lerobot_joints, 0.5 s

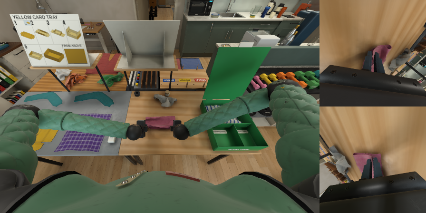R joints 74 40 -126 132 10 -78 26, 512 -110 30, 58 5 -81, -81 0 -58, 6. L joints 58 49 -109 133 5 -72 12, 508 108 35, 58 -18 -80, 81 0 59, 8. Torso joints 831. Base. Head 0 52. Camera 137 1 762, 61 0 -79, 0 -100 0
{"right_j1.pos": 73.5, "right_j2.pos": 39.5, "right_j3.pos": -126.2, "right_j4.pos": 132.2, "right_j5.pos": 9.7, "right_j6.pos": -78.3, "right_j7.pos": 26.3, "right_grip.pos": 6, "left_j1.pos": 57.9, "left_j2.pos": 48.6, "left_j3.pos": -108.7, "left_j4.pos": 133.3, "left_j5.pos": 5.1, "left_j6.pos": -71.6, "left_j7.pos": 11.6, "left_grip.pos": 7, "t1.pos": 830.8, "forward.pos": 0.0, "left.pos": 0.0, "turn_left.pos": 0.0, "pan.pos": 0.1, "tilt.pos": 51.9}

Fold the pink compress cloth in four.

{"right_j1.pos": 73.4, "right_j2.pos": 39.5, "right_j3.pos": -126.1, "right_j4.pos": 132.7, "right_j5.pos": 9.7, "right_j6.pos": -78.9, "right_j7.pos": 26.3, "right_grip.pos": 16, "left_j1.pos": 57.8, "left_j2.pos": 48.6, "left_j3.pos": -108.8, "left_j4.pos": 133.8, "left_j5.pos": 5.0, "left_j6.pos": -72.3, "left_j7.pos": 11.5, "left_grip.pos": 16, "t1.pos": 830.8, "forward.pos": 0.0, "left.pos": 0.0, "turn_left.pos": 0.0, "pan.pos": 0.0, "tilt.pos": 51.8}
